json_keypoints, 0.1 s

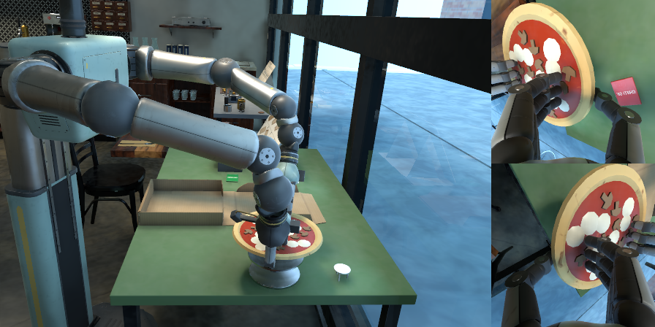R 672 -211 934, -1 49 -87, -1 87 49, 44, tips 0 -36 145, 23 26 146, 0 25 146, -23 26 146. L 669 -35 935, 0 -50 -87, 0 87 -50, 44, tips 0 36 145, 23 -26 146, 0 -25 146, -23 -26 146. Base. Camera 748 -1011 1459, -17 92 -36, 98 20 4
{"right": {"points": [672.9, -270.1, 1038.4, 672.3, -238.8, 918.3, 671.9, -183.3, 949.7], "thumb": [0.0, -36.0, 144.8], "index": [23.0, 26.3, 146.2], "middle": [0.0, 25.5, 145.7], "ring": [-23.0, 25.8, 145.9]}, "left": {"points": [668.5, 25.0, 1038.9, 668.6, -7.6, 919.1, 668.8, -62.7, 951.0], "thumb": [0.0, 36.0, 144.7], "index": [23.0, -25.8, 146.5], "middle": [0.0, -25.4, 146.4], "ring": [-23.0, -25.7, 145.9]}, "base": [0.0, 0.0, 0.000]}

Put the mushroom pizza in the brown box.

{"right": {"points": [673.5, -268.3, 1044.4, 672.7, -230.8, 927.9, 672.3, -188.2, 951.8], "thumb": [0.0, -30.6, 143.9], "index": [23.0, 26.8, 146.0], "middle": [0.0, 25.8, 146.0], "ring": [-23.0, 26.0, 146.0]}, "left": {"points": [669.2, 23.4, 1045.9, 669.1, -15.7, 929.9, 669.1, -57.9, 954.3], "thumb": [0.0, 30.4, 144.0], "index": [23.0, -25.6, 146.5], "middle": [0.0, -24.8, 146.4], "ring": [-23.0, -25.3, 145.8]}}
